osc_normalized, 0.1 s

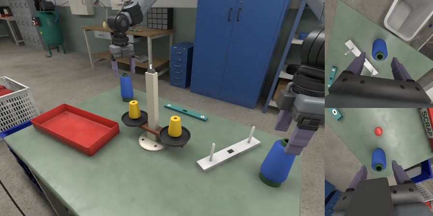R 210 -240 891, 0 0 -100, 87 -48 0, 74. L 414 395 892, 0 0 -100, 98 19 0, 74. Base. Camera 832 270 1171, -76 -38 -52, -45 90 -1

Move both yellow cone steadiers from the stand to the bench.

[0.000, 0.000, 0.014, 0.000, 0.000, 0.000, -0.56, -0.001, 0.001, 0.013, 0.000, 0.000, 0.000, -0.58, 0.000, 0.000, 0.000]
